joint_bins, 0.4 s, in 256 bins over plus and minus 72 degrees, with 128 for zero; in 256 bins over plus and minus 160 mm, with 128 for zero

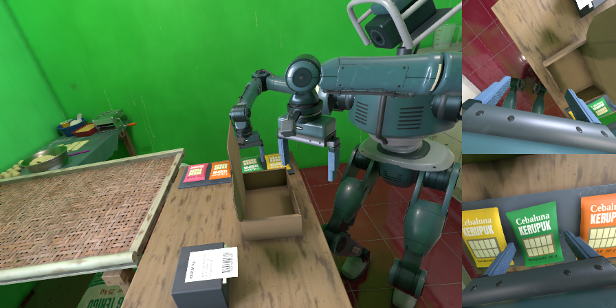R joints 13 97 -18 121 94 -81 -24, 329 -408 34, 0 1 -100, 79 -61 -1, 99. L joints 116 2 -96 64 -64 97 -118, 487 -32 219, 0 0 -100, 0 -100 0, 110. Torso joints 253. Base. Camera 892 239 531, -53 -71 -46, -73 66 -18

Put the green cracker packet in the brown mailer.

127 127 126 128 125 130 128 229 128 128 128 128 128 128 128 255 128 128 128 128
